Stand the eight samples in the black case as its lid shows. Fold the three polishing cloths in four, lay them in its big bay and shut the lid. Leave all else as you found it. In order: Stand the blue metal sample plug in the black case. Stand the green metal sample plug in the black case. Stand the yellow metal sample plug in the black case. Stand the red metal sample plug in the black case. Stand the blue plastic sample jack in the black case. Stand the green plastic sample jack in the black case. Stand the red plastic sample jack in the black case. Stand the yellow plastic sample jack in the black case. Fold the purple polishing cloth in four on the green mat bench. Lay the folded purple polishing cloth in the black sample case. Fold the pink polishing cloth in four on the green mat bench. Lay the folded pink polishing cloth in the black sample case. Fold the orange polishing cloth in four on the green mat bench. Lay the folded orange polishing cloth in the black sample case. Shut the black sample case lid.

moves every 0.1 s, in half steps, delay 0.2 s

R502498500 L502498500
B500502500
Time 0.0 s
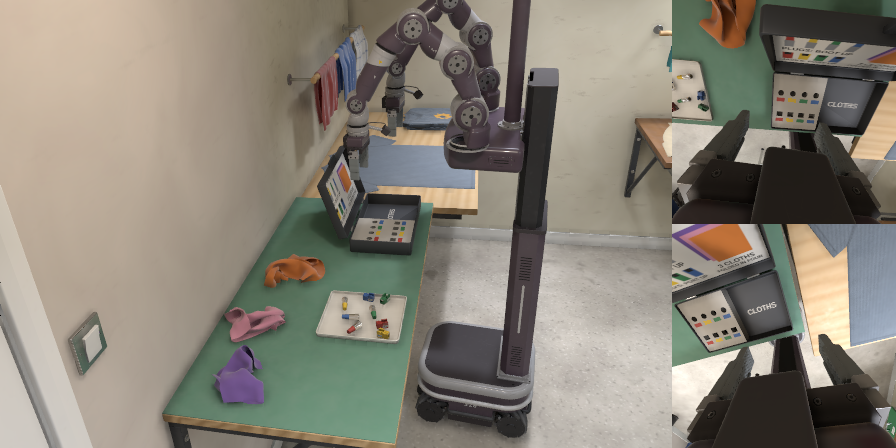C528 R543685764500600500531500595094e588575770 L508693692500600501531499595094e550581688

B500506500
B500511501
B501517501
L502500496 B501523501
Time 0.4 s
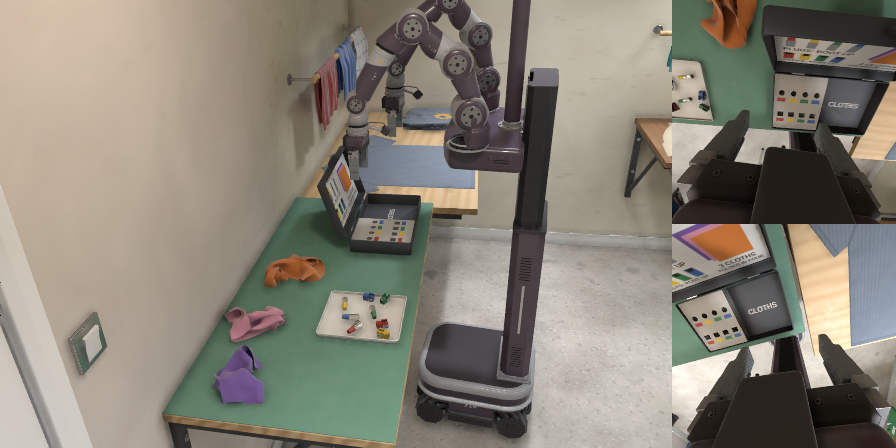C528 R543685762500600500531500595094e587575768 L507693690500600501531500595094e549581685

B501529501
B501534502
B502540502
B502545502
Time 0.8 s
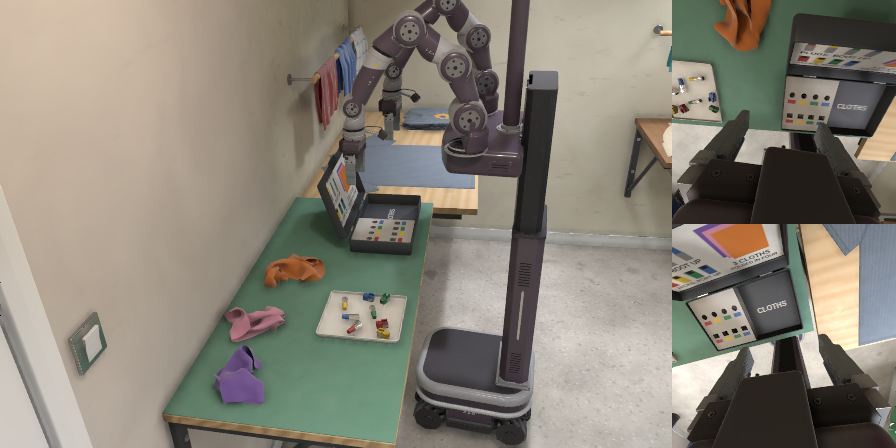C528 R539685751500600500530500595094e583575757 L503693679500600501531499595094e545581674

B502549503
B502553503
B502557503
B502561503
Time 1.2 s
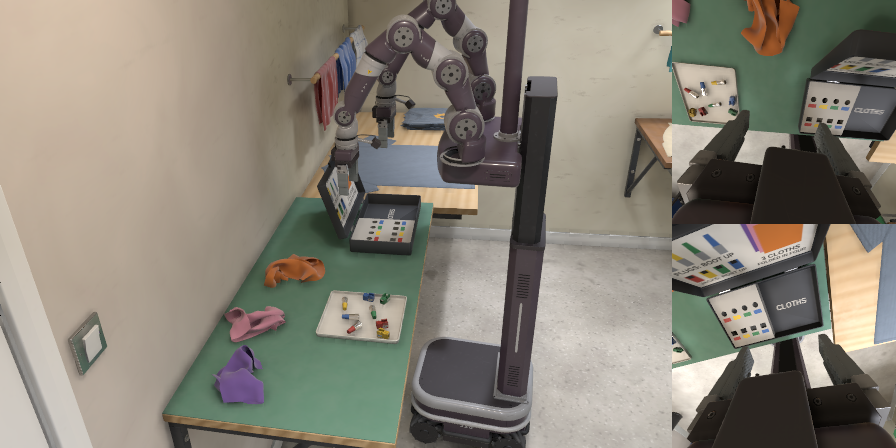C528 R531685731500600500530500595094e575575738 L497693659500600501530499595094e539581655

B502564503
B503567503
B503570504
R502500500 B502572504
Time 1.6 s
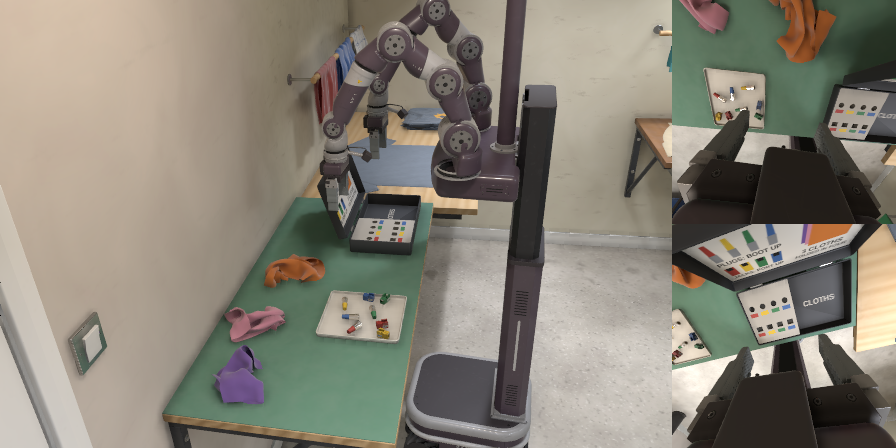C528 R522685706500600500529500596094e566575712 L488693633500600501529499596094e530581629

B502573504
B503574504
B503574504
B503574504
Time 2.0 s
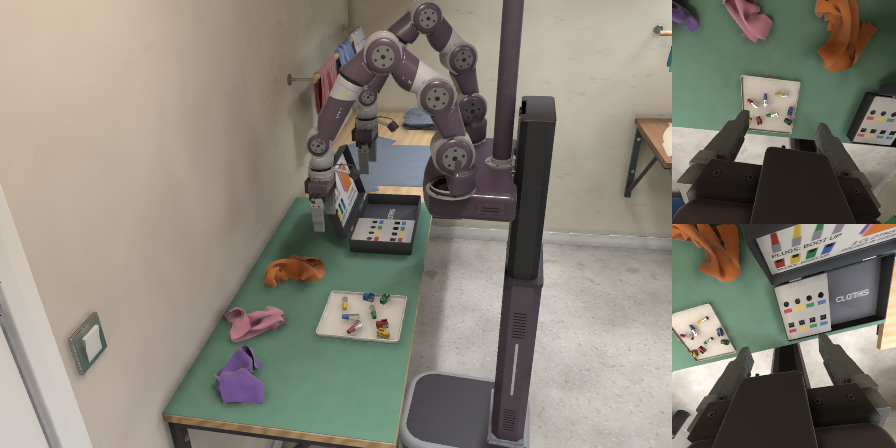C528 R512685676500600500528500596094e556575683 L479693602500600501528499596094e521581600

B503573503
B503573503
B502571504
B502569504
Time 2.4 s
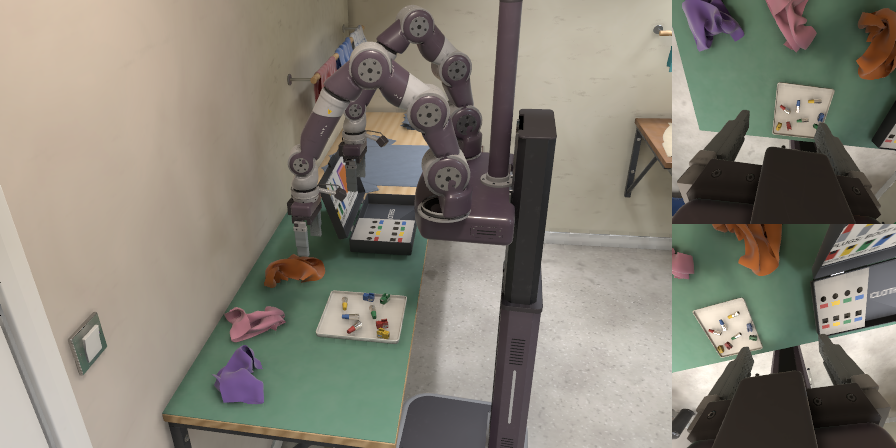C528 R502685646500600500527500596094e546575653 L469693572500600501527499596094e512581570

B502567504
B503565503
B502561503
B502558503
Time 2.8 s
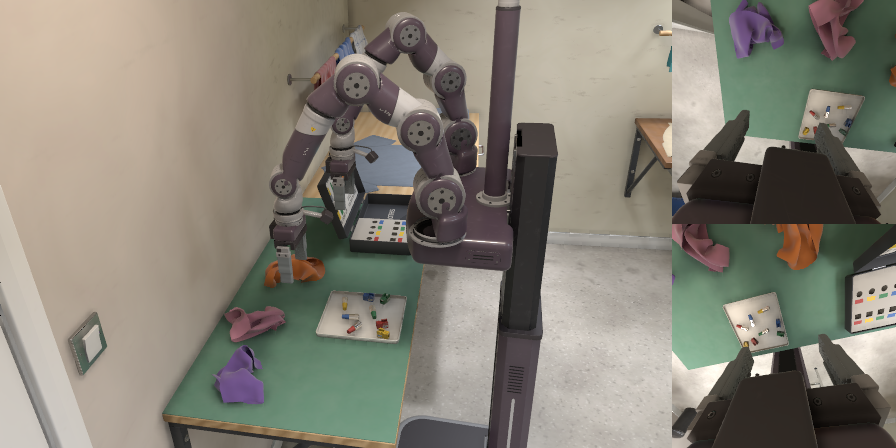C528 R492685614500600500526500597094e537575626 L461693540500600501526499597094e504581542

B502554503
B502549502
B502544502
B502540502
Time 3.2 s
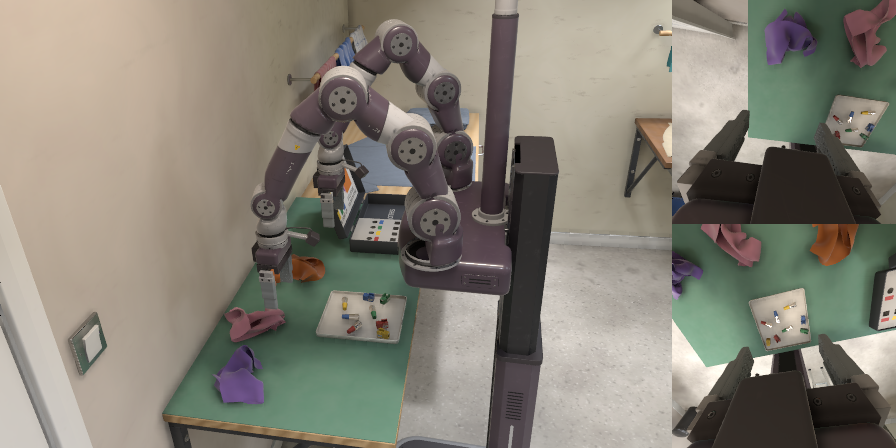C528 R486685595500600500525500597094e530575604 L455693521500600501525499597094e498581520

B501534502
B501529502
B501523501
B501518501
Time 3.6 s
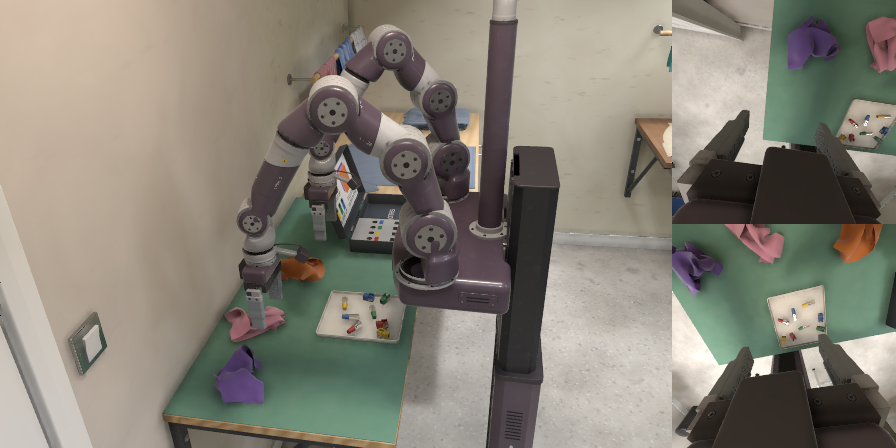C528 R482685580500600500524500597094e526575590 L451693506500600501525499597094e494581505

B500512501
hold
hold
hold
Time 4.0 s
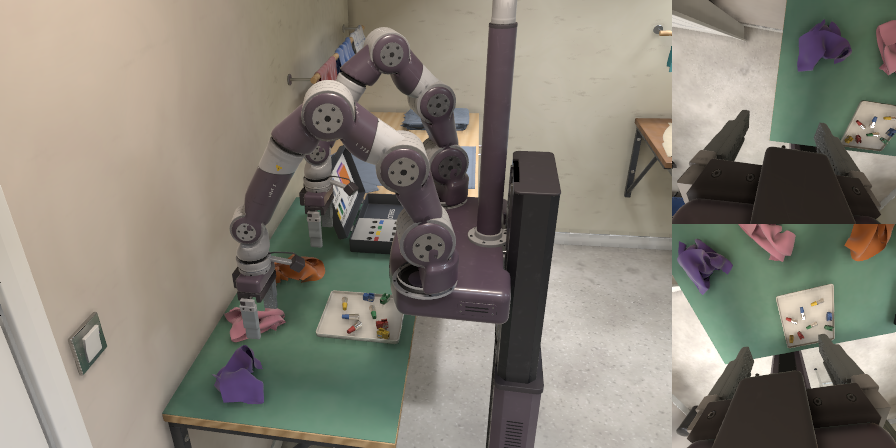C528 R480685575500600500524500597094e524575584 L450693500500600501524499597094e492581500

hold
hold
hold
R508522503499500494494
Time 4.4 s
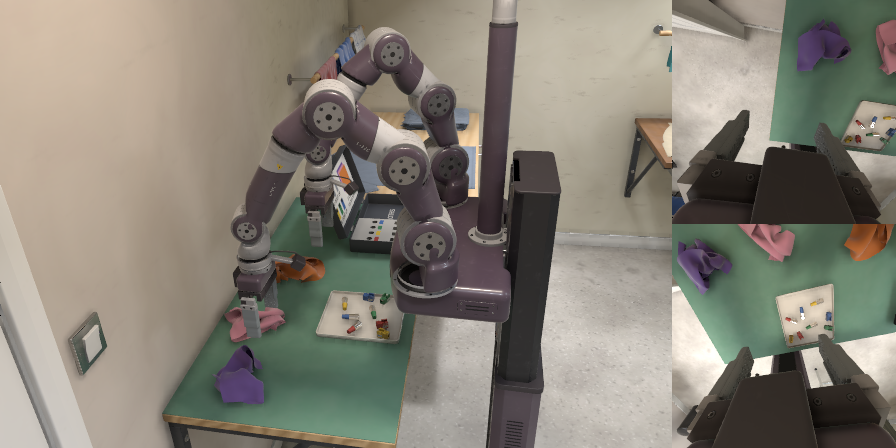C528 R481685576500600500524500597094e524575584 L450693501500600501524499597094e492581500

R516550512496498486484
R520576520493498479500
R523590521493498473489
R527596523493498471500
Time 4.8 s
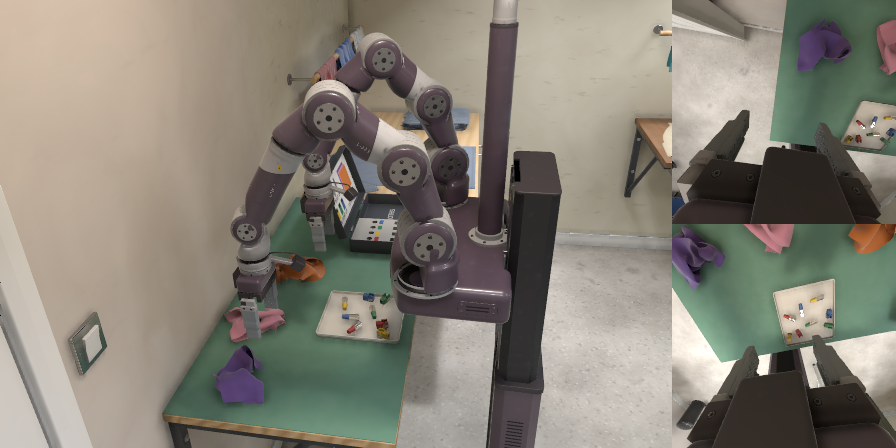C528 R483695577509600498523500597078e515580585 L450693501500600501524499597094e492581500

R527596523493496473491
R527596521495496472500
R529596521495496472489
R527596523495498472500
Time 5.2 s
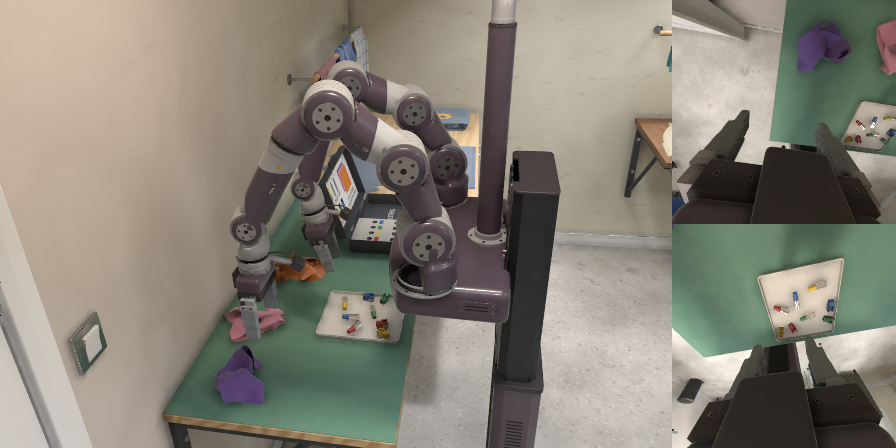C528 R487715582531595493521500598058e498598588 L450693501500600501524499597094e492581500

R527596523495498472490
R527596523495498472500
R525592521495496474495
R520574518496498480500
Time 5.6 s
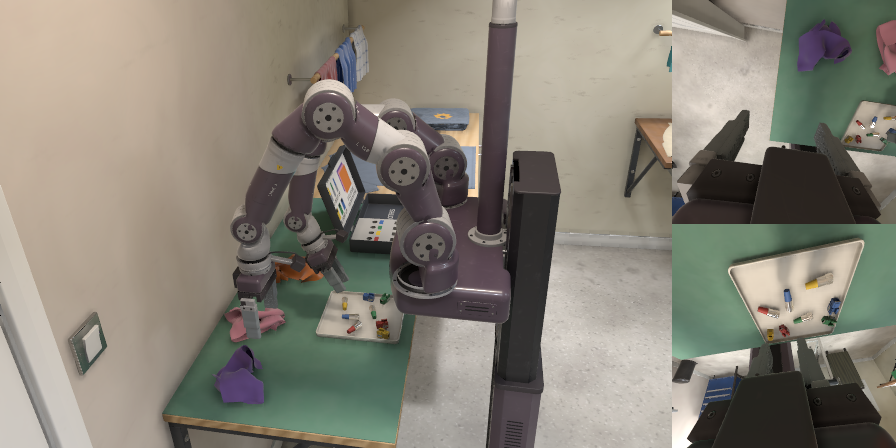C528 R492736586551586490519500598037e485621592 L450693501500600501524499597094e492581500

R516554512496498486500
R509528507
hold
hold
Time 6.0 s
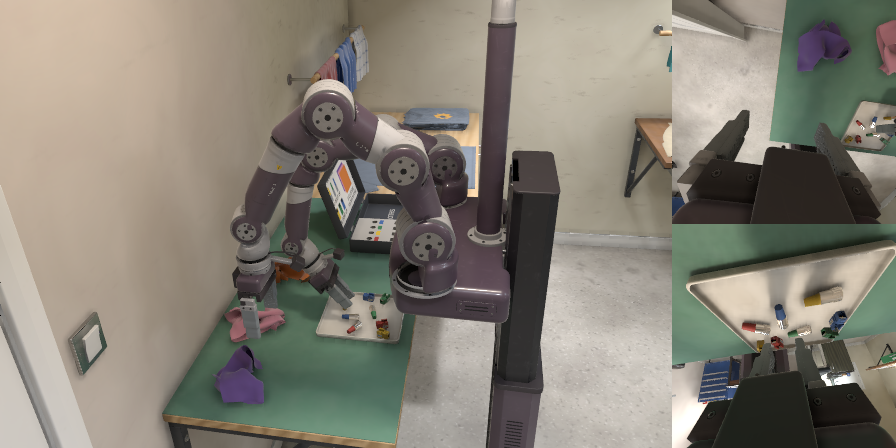C528 R495748589561579489518500598032e482637595 L450693501500600501524499597094e492581500

R502498502500500500500
hold
hold
hold
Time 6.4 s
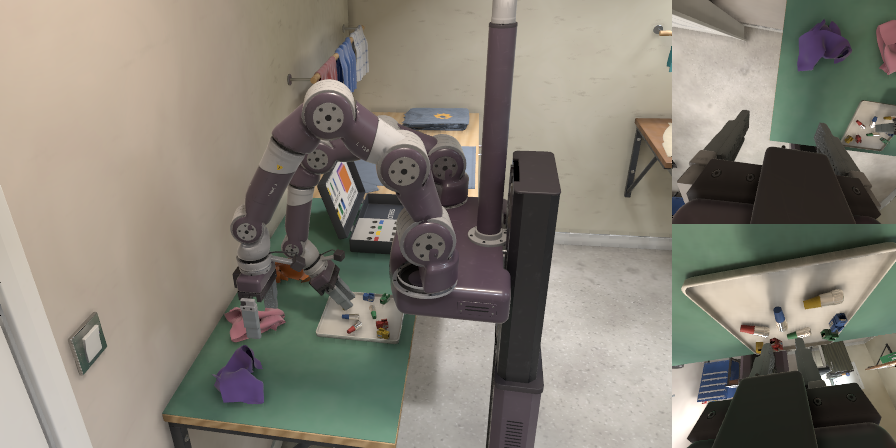C528 R495748589561579489518500598032e482637595 L450693501500600501524499597094e492581500

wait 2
R502496500
hold
R502498500
hold
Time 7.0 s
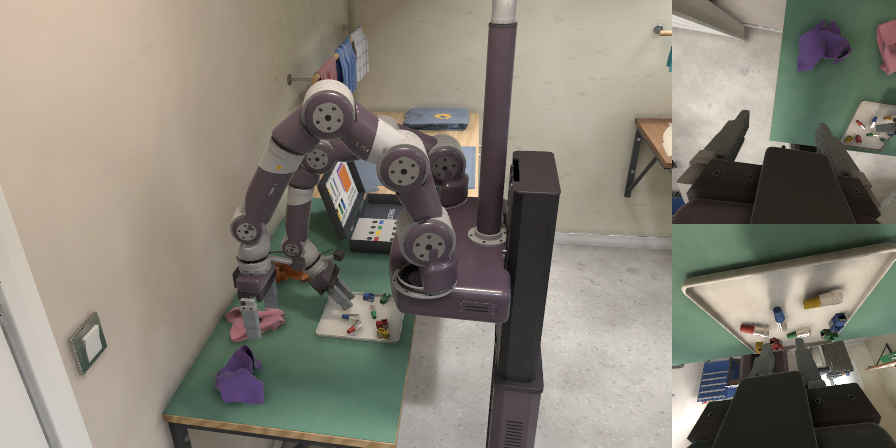C528 R495748589560579489518500598032e482637595 L450693501500600501524499597094e492581500

hold
R502512500
R502526500
R502540502
R502546502
R502540502502502500500
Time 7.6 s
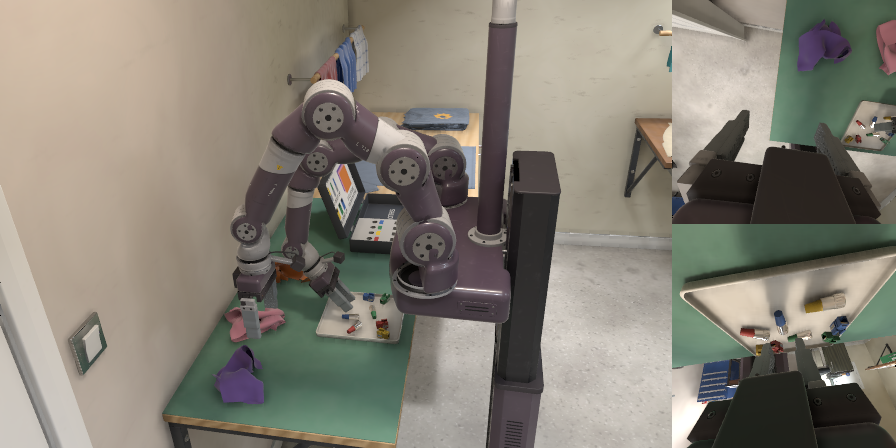C528 R495752589561579489518500598032e481642595 L450693501500600501524499597094e492581500

R502528500
R502514500
hold
hold
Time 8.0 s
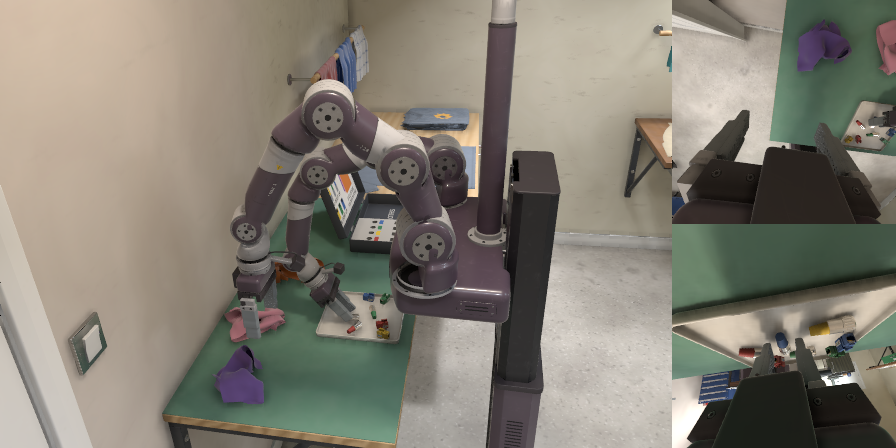C528 R495759589561578489518499598032e481649595 L450693501500600501524499597094e492581500

hold
R502500500500500500492
hold
R502498500500500500492
R502498502
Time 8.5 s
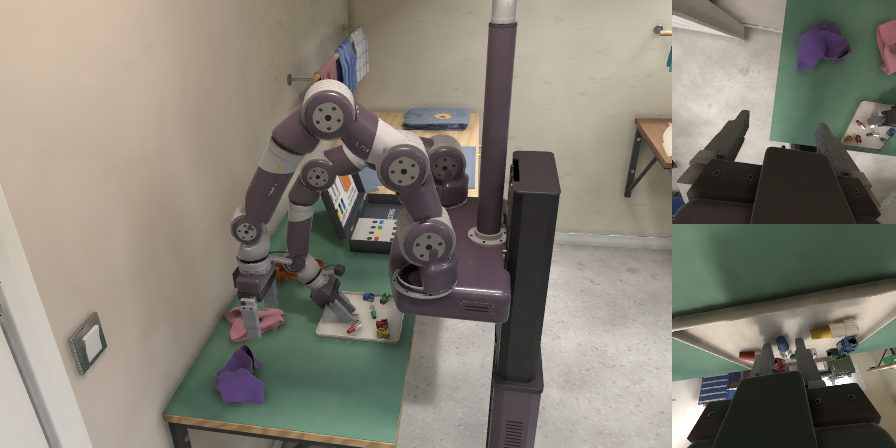C528 R495760589561579489518499598024e481649595 L450693501500600501524499597094e492581500

R502498502500500500493
hold
R502498500500500502493
hold
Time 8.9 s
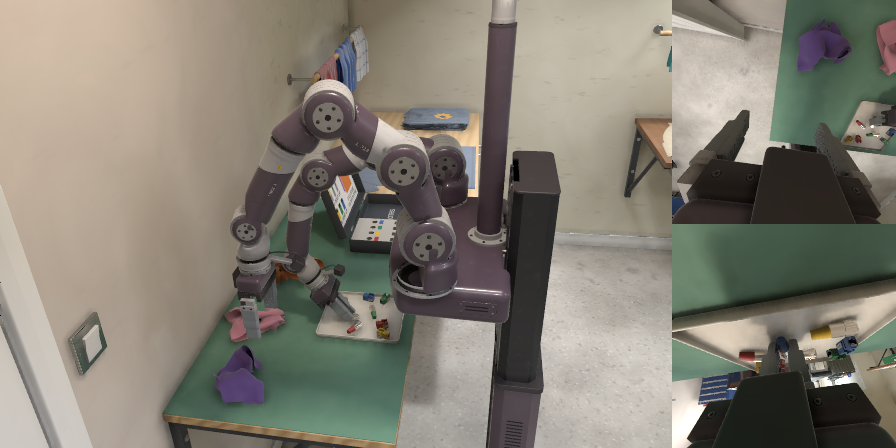C528 R495760589561578489518499598015e481649595 L450693501500600501524499597094e492581500

hold
hold
R502474500
R502446502
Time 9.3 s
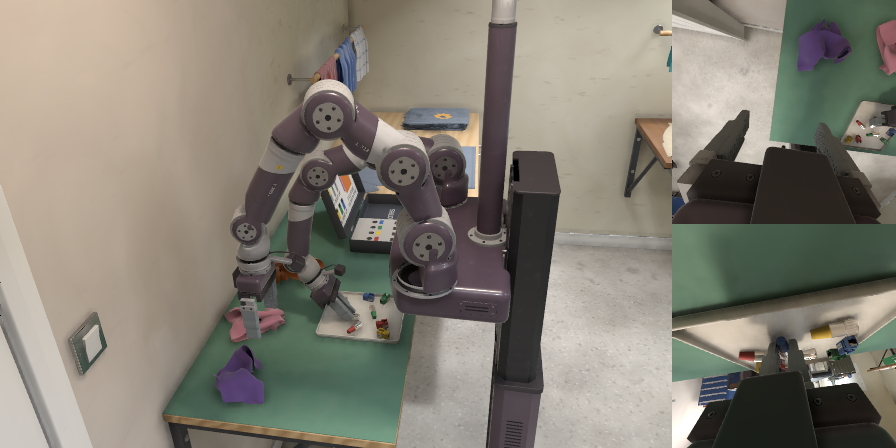C528 R495759589560579489518499598015e481648595 L450693501500600501524499597094e492581500

R501420508500502502500
R504410516500506504500
R508424531501514512500
R510450549504522520500
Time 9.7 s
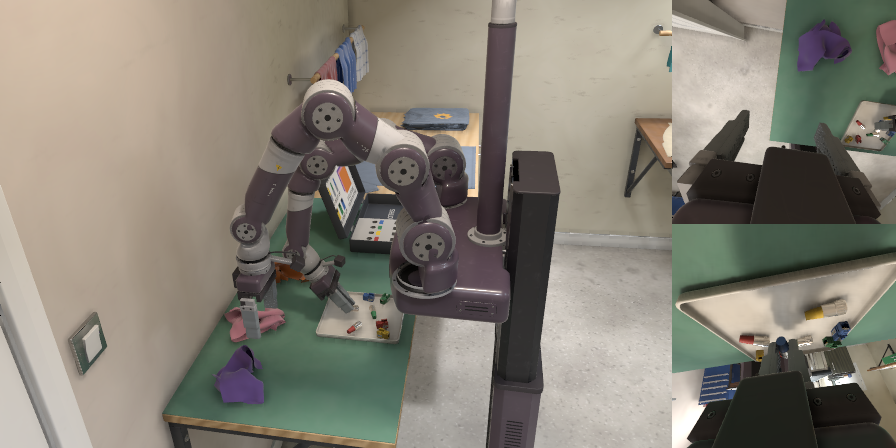C528 R495748590559580489520499598015e482633597 L450693501500600501524499597094e492581500

R511474559507526521500
R509490561511526523500
R511496559511524523500
R511498559513524523500
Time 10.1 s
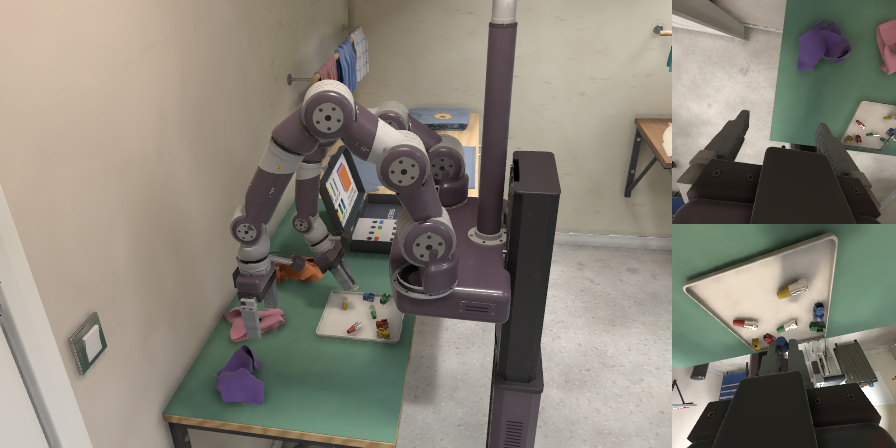C528 R497739600545588483535500594015e488621608 L450693501500600501524499597094e492581500

R509498559513526523500
R509498561515526522500
R510498563517526522500
R511498563516526520500
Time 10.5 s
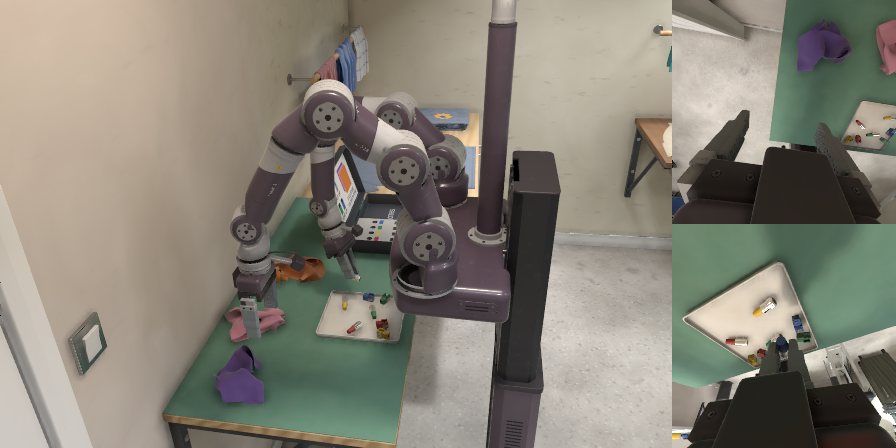C528 R498739613526595484551500586015e495615619 L450693501500600501524499597094e492581500

R511498563516526520500
R511498563518526520500
R511498563520526518500
R511496563520526518500
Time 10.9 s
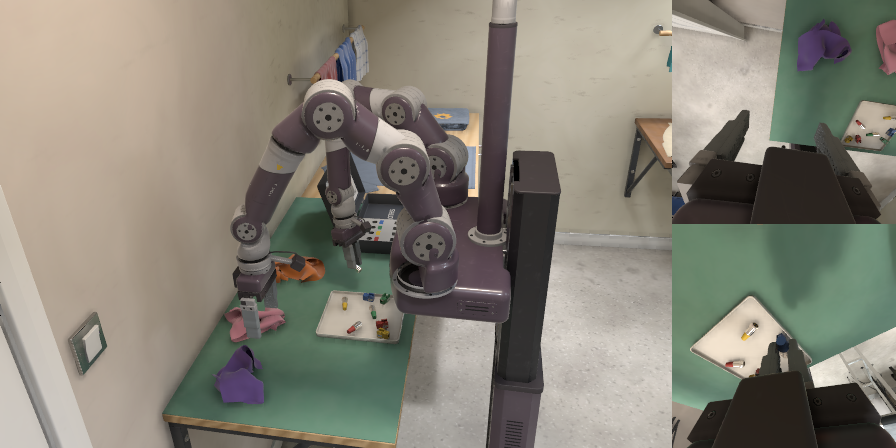C528 R500738626509599491567500575015e503613628 L450693501500600501524499597094e492581500

R513498563520526516500e535498524 Le498500500
R513498563522526516500e531502523
R513496563522526516500
R514496565524526515500
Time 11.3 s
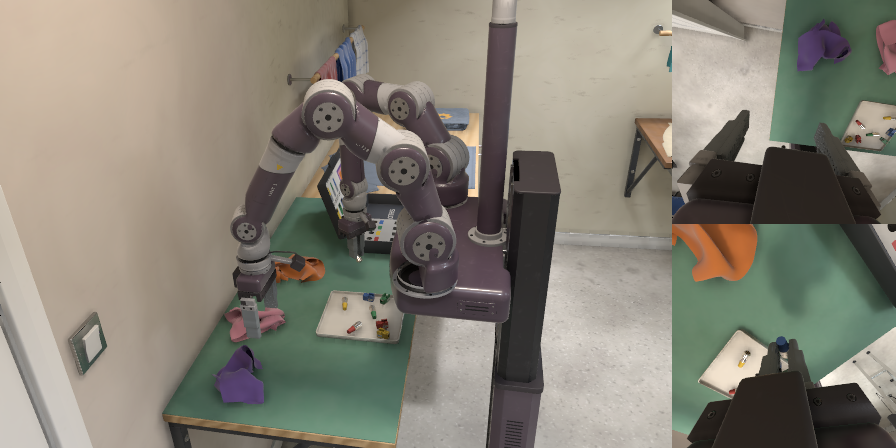C528 R502738640497600504579500561015e511612633 L450693501500600501524499597094e492581500

R514496567524526513500
R516496567523528511500
R516494567525528509500
R516494567527526509500
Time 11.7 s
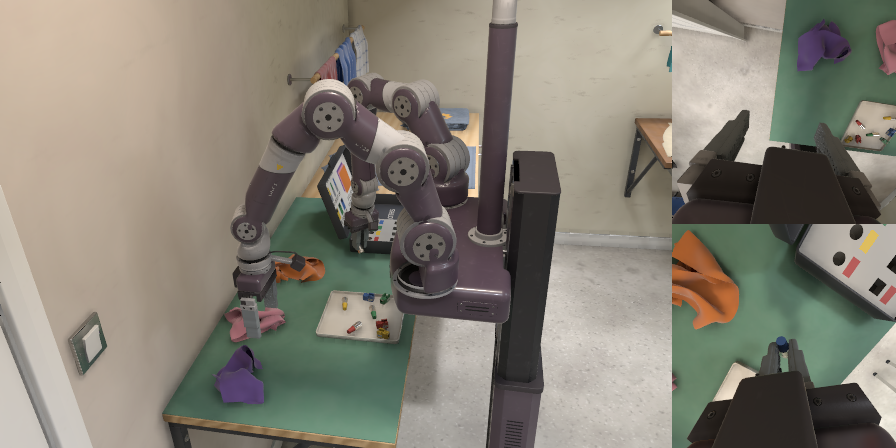C528 R504737654489597521589500545015e516613637 L450693501500600501524499597094e492581500

R516494567527526509500
R518494566527528507500
R518492566527528505500
R520492566527526505500
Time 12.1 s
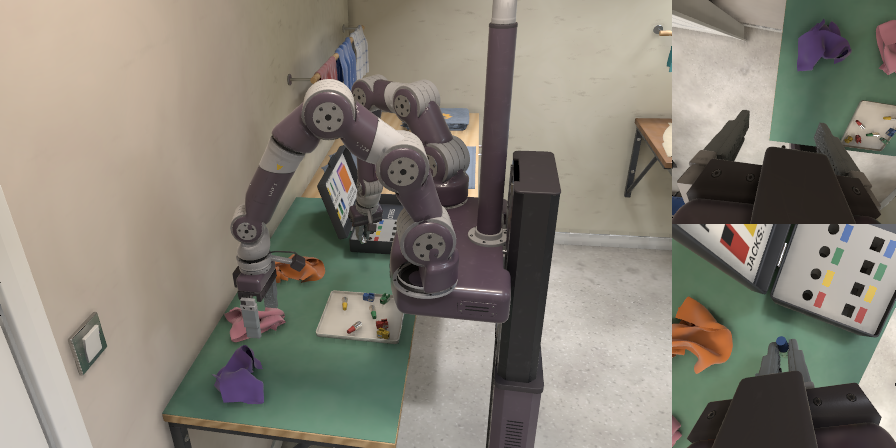C528 R507737668488591540596500527015e518616640 L450693501500600501524499597094e492581500

R520492566527526503500
R520492566527526503500
R520492566528526501500
R520492564528526499500
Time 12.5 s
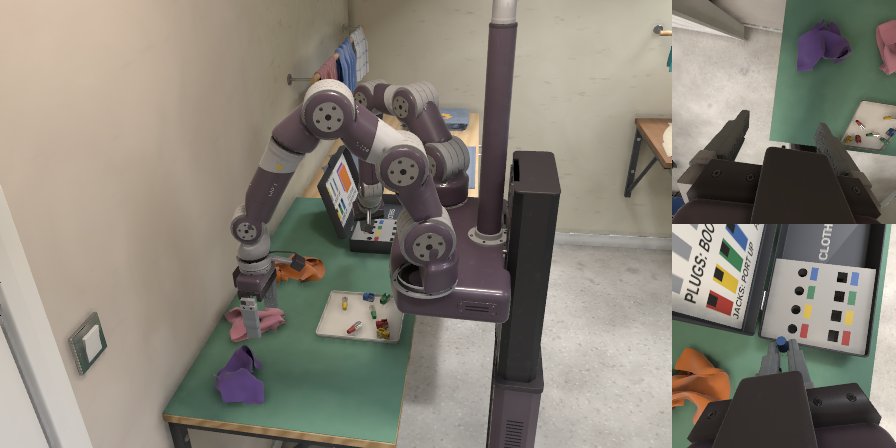C528 R511735682495582557600500509015e518620643 L450693501500600501524499597094e492581500

R522494564526528499500
R522498566526526497500
R522506568524522497500
R522518570520518498500
